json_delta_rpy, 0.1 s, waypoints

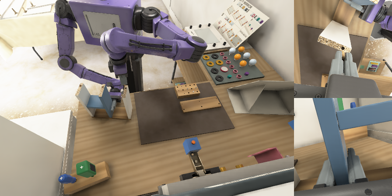R 452 85 67, 98 17 7, 17 -99 0, 20. L 400 194 300, 0 0 -100, -92 -40 0, 6. Base. Camera 794 414 799, -54 -15 -83, -24 97 -2

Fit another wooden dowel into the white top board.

{"right": {"position": {"x": 0.3, "y": -0.4, "z": -0.6}, "rotation": {"roll": 0.0, "pitch": 1.1, "yaw": 0.0}, "grip": 0.00}, "left": {"position": {"x": 1.0, "y": 0.0, "z": -10.7}, "rotation": {"roll": 0.0, "pitch": 0.2, "yaw": -0.6}, "grip": 0.00}}
